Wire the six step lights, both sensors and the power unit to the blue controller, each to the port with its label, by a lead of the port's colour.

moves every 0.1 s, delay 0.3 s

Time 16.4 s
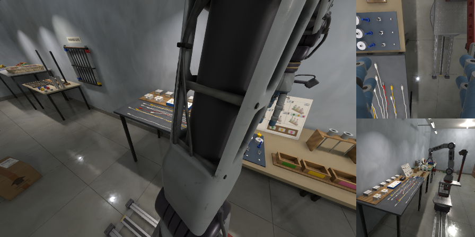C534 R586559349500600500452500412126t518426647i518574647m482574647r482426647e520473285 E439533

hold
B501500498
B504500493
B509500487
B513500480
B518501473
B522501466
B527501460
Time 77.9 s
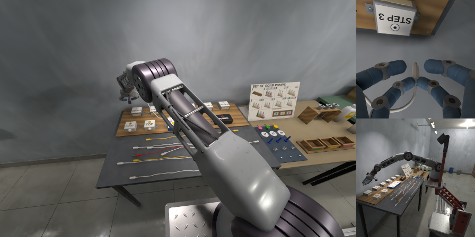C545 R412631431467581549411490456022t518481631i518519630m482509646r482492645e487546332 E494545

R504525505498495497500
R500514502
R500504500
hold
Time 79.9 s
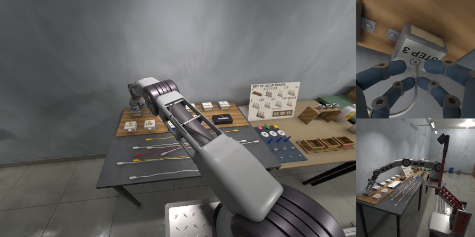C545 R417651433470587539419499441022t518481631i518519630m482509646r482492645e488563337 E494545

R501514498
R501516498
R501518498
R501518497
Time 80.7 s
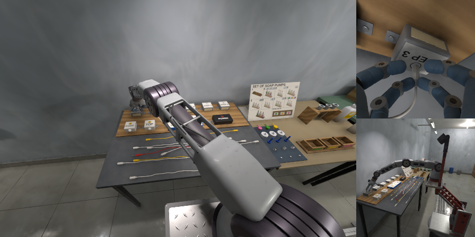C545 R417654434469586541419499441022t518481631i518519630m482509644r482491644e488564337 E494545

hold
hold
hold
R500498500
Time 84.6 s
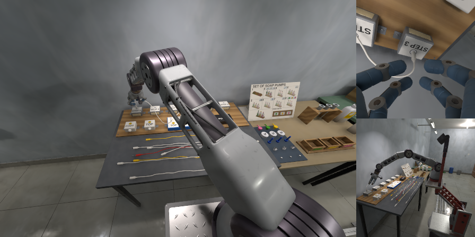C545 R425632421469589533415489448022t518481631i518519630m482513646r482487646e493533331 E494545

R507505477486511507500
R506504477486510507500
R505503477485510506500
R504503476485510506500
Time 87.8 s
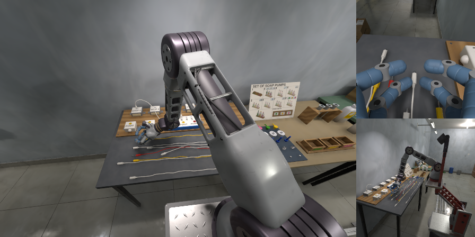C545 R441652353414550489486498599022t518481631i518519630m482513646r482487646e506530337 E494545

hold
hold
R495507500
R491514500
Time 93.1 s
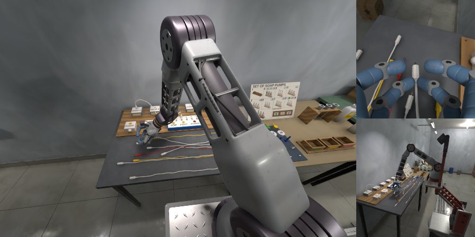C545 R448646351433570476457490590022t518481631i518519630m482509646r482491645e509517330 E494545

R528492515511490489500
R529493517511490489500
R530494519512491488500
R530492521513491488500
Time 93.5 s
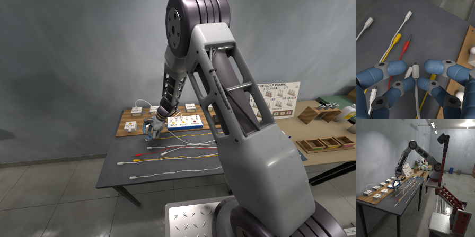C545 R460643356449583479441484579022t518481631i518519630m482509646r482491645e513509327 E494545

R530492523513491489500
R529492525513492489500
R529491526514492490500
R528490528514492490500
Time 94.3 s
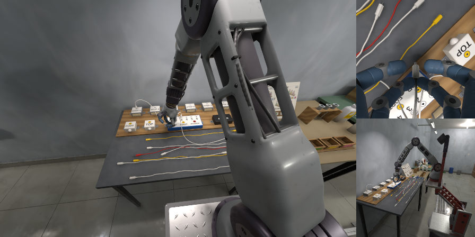C545 R486636379480598506418480553022t518481631i518519630m482509646r482491645e521500321 E494545

R523486530514491492500
R522486530514490492500
R521486531514490492500
R520486531514489493500
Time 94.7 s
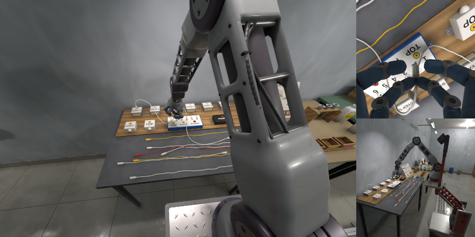C545 R497630393490596525409481537022t518481631i518519630m482509646r482491645e524498320 E494545

R519487530513488494500
R518488528512487494500
R515490526512487494500
R514491523511487495500
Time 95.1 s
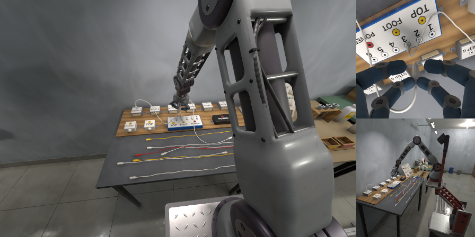C545 R506624406494590542403485518022t518481631i518519630m482509646r482491645e528497320 E494545

R511493521509485495500
R511495519508484496500
R509498515507483496500
R508500511506482496500
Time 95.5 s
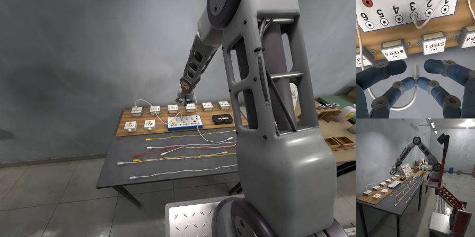C545 R512620417490583555400492495022t518481631i518519630m482509646r482491645e532497322 E494545

R506503506504482497500
R506505502502482497500
R507507497501481497500
R507510493499481497500
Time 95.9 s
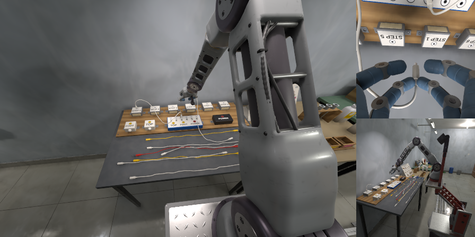C545 R515621422480579558405499469022t518481631i518519630m482509646r482491645e537499325 E494545

R509512489497481497500
R509514485496482497500
R512520482494483496500
R512526482493483496500
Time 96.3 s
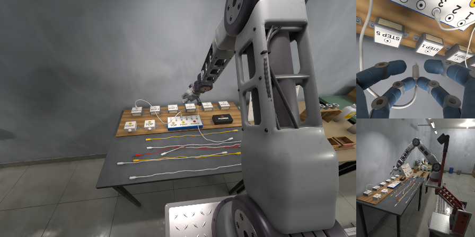C545 R518625419468581550418502443022t518481631i518519630m482509646r482491645e543501327 E494545

R508533487494486497500
R503538492496491498500
R499536497498496498500
R497527501
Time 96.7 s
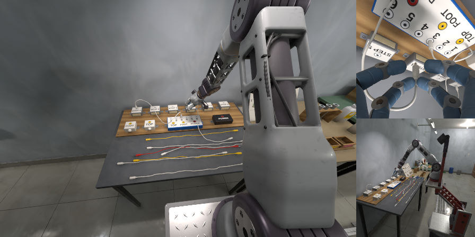C545 R522636412462586534434500425022t518481631i518519630m482509646r482491645e547507332 E494545

R497514502
R499505501500500500500
hold
hold
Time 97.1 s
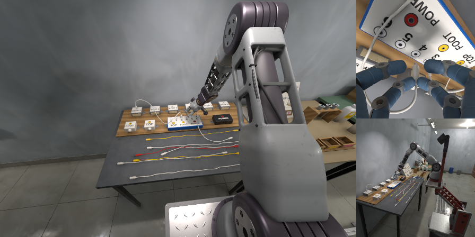C545 R521648411462587531436500423022t518481631i518519630m482509646r482491645e547515338 E494545

R500504499
R500509500500499500500
R500510500
R500508500
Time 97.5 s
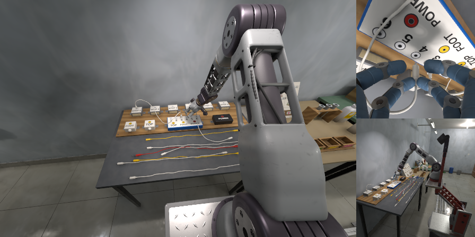C545 R521648411462587531436500423022t518481631i518519630m482509646r482491645e547515338 E494545

R500506500
R500505500
R500505500
R500507500
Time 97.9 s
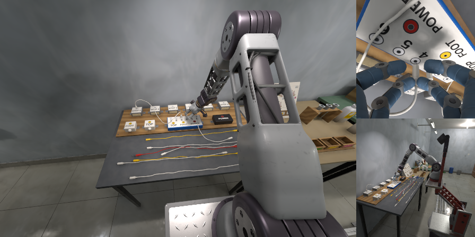C545 R521652411462587531437500422022t518481631i518519630m482509646r482491645e547518340 E494545

R500509500
R500510500
R500511499
R500511499
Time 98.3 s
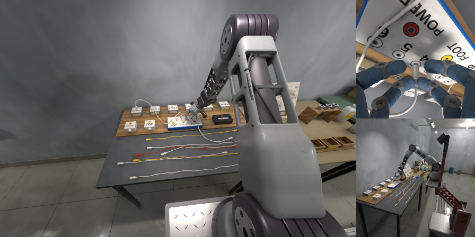C545 R521654411462587531437500422022t518481631i518519630m482509645r482492645e547520341 E494545

R500513499r500512495
R500515499
hold
hold
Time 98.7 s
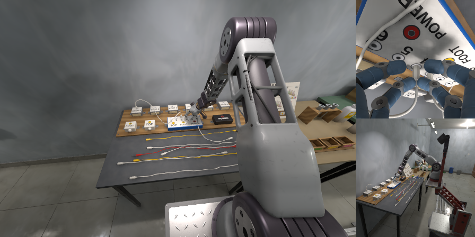C545 R521655412461586532437500422022t518481631i518519630m482510644r482492644e547521342 E494545

R499506498
R499498498
R499497499
hold
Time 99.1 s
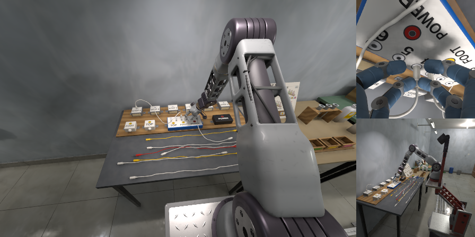C545 R521655411461586532437500422022t518481631i518519630m482510644r482493644e548521342 E494545

R500499500m500488495r500513494
hold
Rm500506500r500494500
Rm500511499r500489499
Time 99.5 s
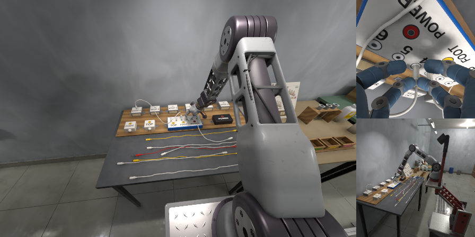C545 R521655411462587531437500422022t518481631i518519630m482509645r482492645e547520341 E494545

Rm500510498
Rm500507500r500493500
Rm500499502r500501502
Rm500496502r500504502
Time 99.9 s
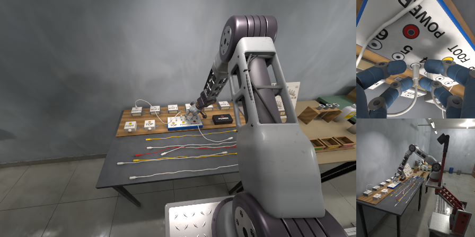C545 R521654411462587531437500422022t518481631i518519630m482516644r482484644e547520341 E494545

Rm500495502
Rm500496501r500504501
Rr500502500
hold
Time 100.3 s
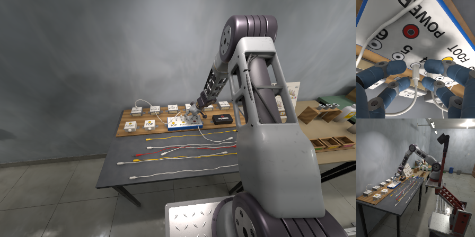C545 R521654411462587531437500422022t518481631i518519630m482515646r482485646e547520341 E494545

hold
hold
hold
R504491497
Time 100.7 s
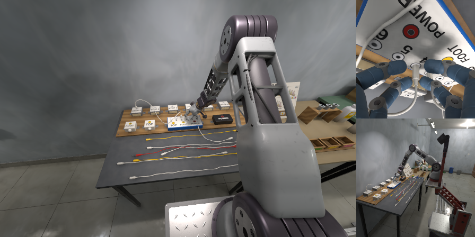C545 R521654411462587531437500422022t518481631i518519630m482513647r482487646e547520341 E494545

R507480494
R510469492
R510464491
R509466492500500499500
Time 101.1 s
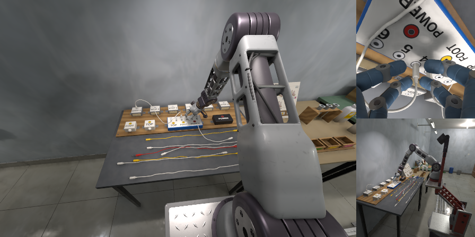C545 R523650410462587531437500422022t518481631i518519630m482513647r482487646e548516339 E494545

R507474493501500498500
R508485490502498493500
R511494486503496488500
R512504482504495485500
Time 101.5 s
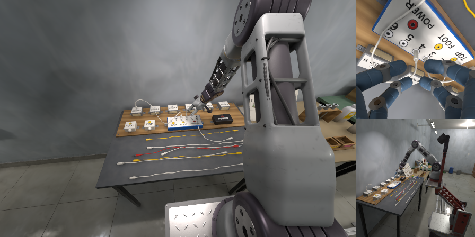C545 R527636406463587532437501422022t518481631i518519630m482513647r482487646e550505331 E494545

R514511480504494483500
R514513479503493482500
R516512478502493482500
R517510477502493483500
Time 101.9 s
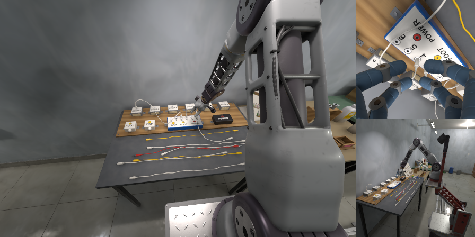C545 R533637399480592535445519419022t518481631i518519630m482513647r482487646e547500326 E494545

R517509477501493483500
R518508476500493482500
R519506477499493482500
R520506478498493482500
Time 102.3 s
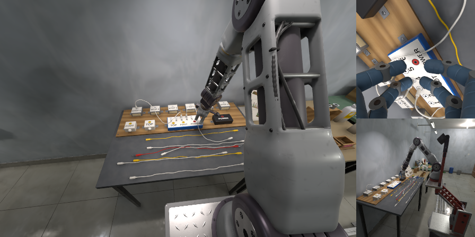C545 R540641390500593537461534414022t518481631i518519630m482513647r482487646e544499324 E494545

R521506480498493482500
R521505482498494482500
R521503484498494483500
R521504486497494483500
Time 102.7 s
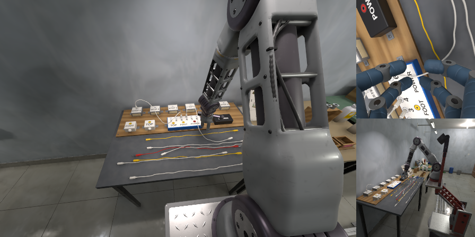C545 R550644381521591536480540411022t518481631i518519630m482513647r482487646e541498324 E494545

R522504488496494482500
R521504490495494482500
R521504491495494483500
R521506493495494483500
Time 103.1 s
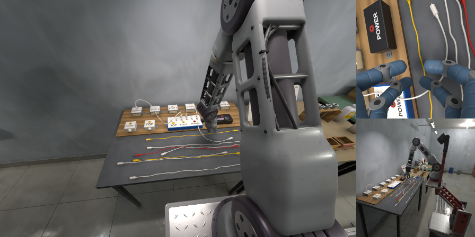C545 R560645374540584535500539408022t518481631i518519630m482513647r482487646e539501327 E494545

R522507496494495482500
R521508497494495482500
R521509497494495483500
R520508497493496483500
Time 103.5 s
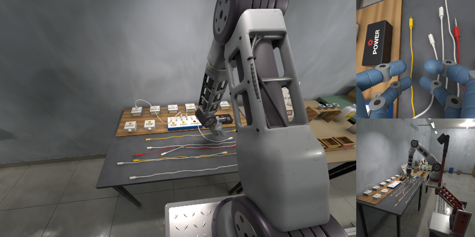C545 R570647371558574533517529406022t518481631i518519630m482513647r482487646e537508332 E494545

R519509497492496483500
R517512497492496483500
R516516496493497485500
R510519497495498489500
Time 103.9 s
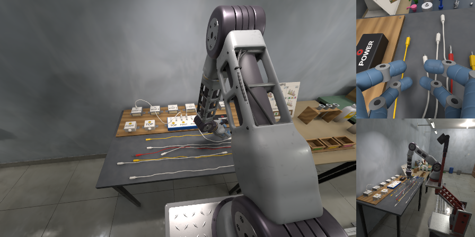C545 R579650370573561531529513405022t518481631i518519630m482513647r482487646e536519340 E494545

R505520498497499494500
R502514499
R501505499
hold
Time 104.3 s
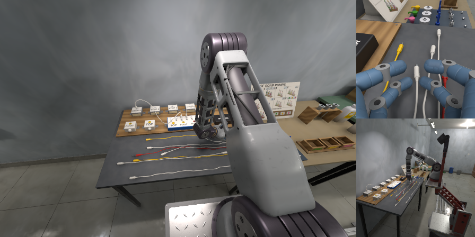C545 R584658369582550529533500406022t518481631i518519630m482513647r482487646e535532347 E494545

hold
R504504502500499500500
R508509504
R509512504
R508513503
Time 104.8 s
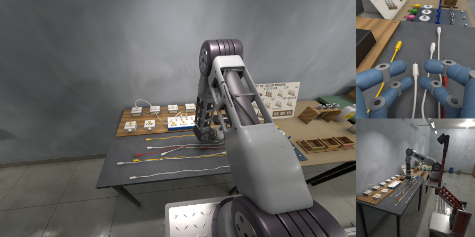C545 R585659369582550529534500406022t518481631i518519630m482513647r482487646e535534348 E494545

R506512502
R503510501
R502506501
R503503501
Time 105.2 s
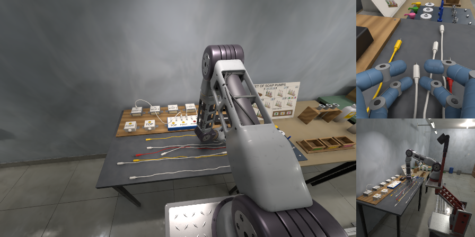C545 R588665370582550529534500406022t518481631i518519630m482513647r482487646e539539350 E494545

hold
hold
hold
Rm500492500r500505500
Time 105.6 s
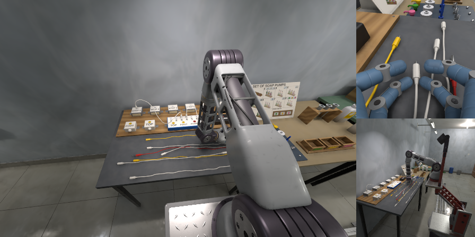C545 R589667371582550529534500406022t518481631i518519630m482513647r482487646e539541351 E494545

Rm500488499
Rm500489500
Rm500488498r500504500
Rm500489497r500507499
Rm500491495r500511497
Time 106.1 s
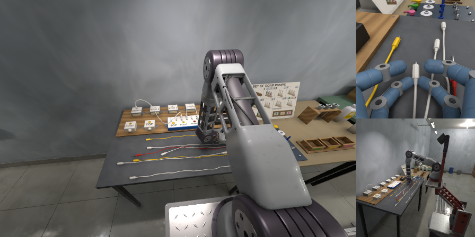C545 R589667371582550529534500406022t518481631i518519630m482508648r482489647e539541351 E494545

Rm500497496r500515495
Rm500503498r500518493
Rm500505498r500519491
Rm500502497
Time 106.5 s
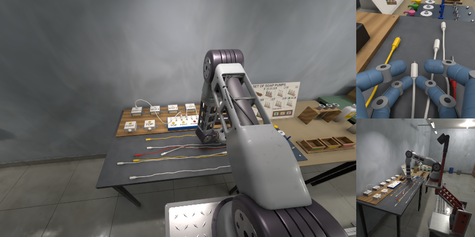C545 R589666371581550530534500406022t518481631i518519630m482506648r482489648e539541350 E494545

Rm500496496r500510493
Rm500488495r500504496
hold
Rm500492500r500506494
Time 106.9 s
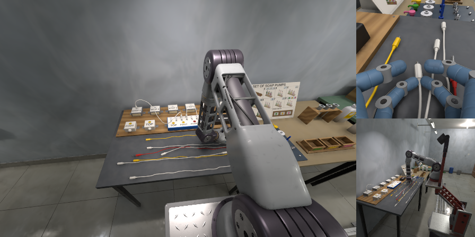C545 R589667371581550530534500406022t518481631i518519630m482517647r482499644e539541351 E494545

Rm500479490r500512492
hold
Rr500510494
hold
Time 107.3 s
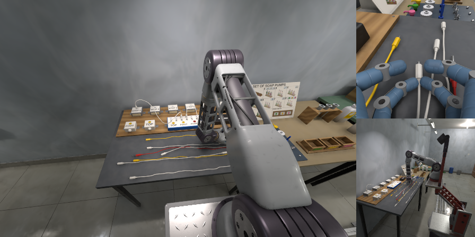C545 R589667371581550529534500406022t518481631i518519630m482514647r482498642e539541351 E494545

Rm500482491
hold
hold
hold
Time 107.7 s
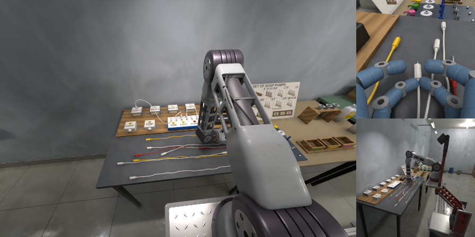C545 R589667371581550529534500406022t518481631i518519630m482512646r482497642e539541351 E494545

hold
Rm500482491r500514491
Rr500514490
hold
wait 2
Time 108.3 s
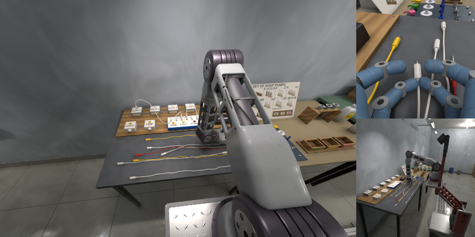C545 R589667371581550529534500406022t518481631i518519630m482512645r482497642e539541351 E494545

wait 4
Rm500503500r500484505
Rm500504500r500479506
Rm500506500r500478507
Rm500504501r500490503
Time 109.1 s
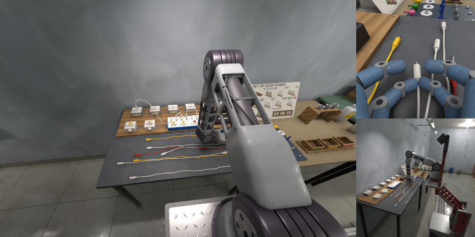C545 R589667371581550530534500406022t518481631i518519630m482511645r482496641e539541351 E494545

Rm500500501r500504500
Rm500498501r500510499
Rm500497500
Rm500498500
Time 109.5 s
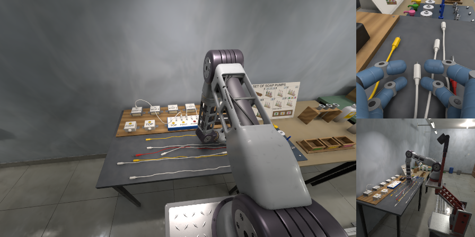C545 R589667371581550530534500406022t518481631i518519630m482516645r482477647e539541351 E494545

Rr500504500
Rr500504500
Rr500504499
Rr500504499
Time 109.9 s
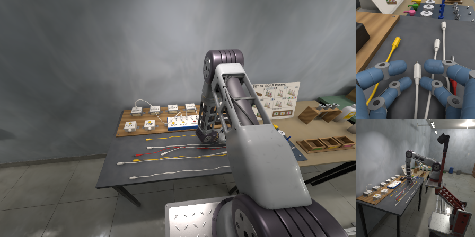C545 R589667371581550530534500406022t518481631i518519630m482513646r482487646e539541351 E494545

hold
R500499500
R500498500500501500500
R501499500500502500500m500500501
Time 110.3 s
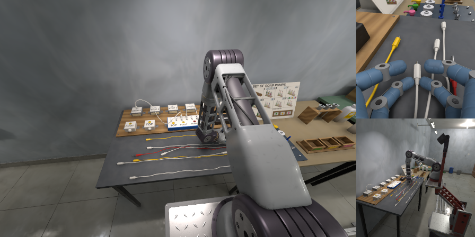C545 R589667371581550530534500406022t518481631i518519630m482513646r482491646e539541351 E494545

R501500500
R501501499500501500500
hold
R500501500
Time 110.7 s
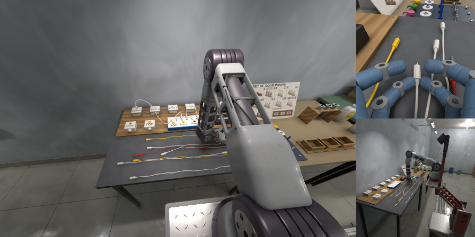C545 R590666371582550528533500405022t518481631i518519630m482513646r482492646e539541350 E494545

hold
hold
hold
Rm500494499r500501501
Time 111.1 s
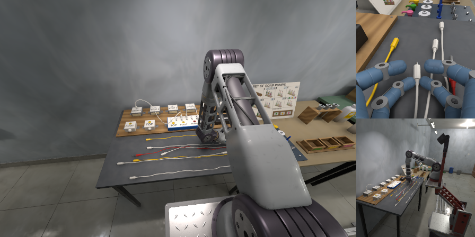C545 R590667370582550528532500405022t518481631i518519630m482513647r482492646e539541351 E494545

Rm500491499
Rm500489499
Rm500488498
Rm500488497r500504499
